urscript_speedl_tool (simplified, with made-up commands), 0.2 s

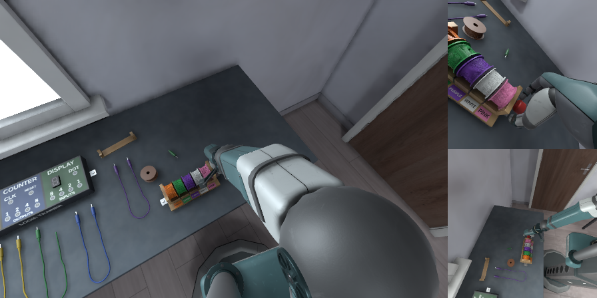R -26 680 277, 12 99 -9, -46 14 88, 25, tips 15 19 124, 15 74 126, 7 44 74. Base. Head 72 63. Camera 735, 0 89 45, 100 0 0

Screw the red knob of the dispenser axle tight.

speedl(in_tool([-0.006, -0.005, 0.002, -1.38, -0.05, 0.21]), a=5)
rq_move(189)
set_thumb([0.000, 0.000, 0.000])
set_index([0.000, 0.000, 0.000])
set_middle([0.000, 0.000, 0.000])
set_base([0.000, 0.000, 0.00])
set_head([0.00, 0.00])
